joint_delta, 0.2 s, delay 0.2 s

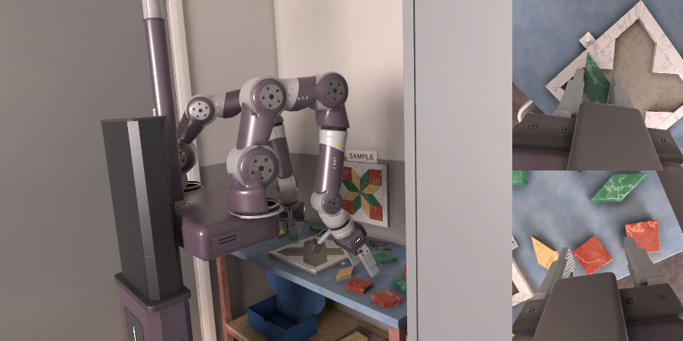R joints 17 14 63 113 0 -38 0, 345 -277 75, 45 -14 -88, -30 -96 0, 72. L joints -36 32 39 100 95 -27 -21, 399 64 81, 35 30 -89, 63 -77 -1, 37. Torso joints 764. Base. Camera -479 -927 527, 59 79 -16, 79 -61 -8

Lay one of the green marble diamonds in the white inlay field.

R661531490468383519456500 L416649339421746449349490 B500500500
